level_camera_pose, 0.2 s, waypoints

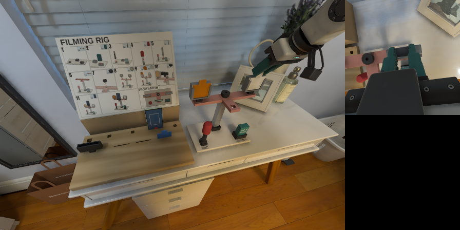R 301 207 428, -14 83 54, 97 1 23, 23. Base. Head 4 44. Camera 1255, 0 70 72, 100 0 0
R575552357486583554597501523023 B500500500 E500500

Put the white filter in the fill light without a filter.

R575552357486583554597501523038
